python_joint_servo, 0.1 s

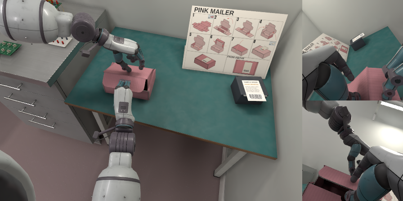R joints -8 11 -7 116 11 3 4, 576 -148 106, 84 24 -48, 50 -2 87, 11, tips 22 36 154, 23 82 155, 9 54 93. L joints 88 24 -99 91 88 -25 -14, 666 -174 146, 6 -24 -97, -26 93 -25, 17, tips 21 -32 153, 23 -85 154, 9 -54 93. Torso joints 549. Base. Camera 103 -372 740, 56 12 -82, 21 -98 0
right.servo_j([-0.137, 0.184, -0.115, 2.020, 0.196, 0.046, 0.075])
right.gripper.move(0.011)
right.move_thumb(0.022, 0.036, 0.154)
right.move_index(0.023, 0.082, 0.155)
right.move_middle(0.009, 0.054, 0.093)
left.servo_j([1.536, 0.425, -1.735, 1.581, 1.542, -0.430, -0.239])
left.gripper.move(0.017)
left.move_thumb(0.021, -0.032, 0.153)
left.move_index(0.023, -0.085, 0.154)
left.move_middle(0.009, -0.054, 0.093)
torso.move(0.549)
base.move(0.000, 0.000, 0.000)

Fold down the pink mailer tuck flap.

right.servo_j([-0.119, 0.171, -0.100, 2.063, 0.206, -0.113, 0.084])
right.move_index(0.023, 0.080, 0.155)
right.move_middle(0.009, 0.054, 0.092)
left.servo_j([1.536, 0.425, -1.735, 1.580, 1.544, -0.430, -0.241])
left.move_thumb(0.021, -0.031, 0.153)
left.move_index(0.023, -0.085, 0.155)
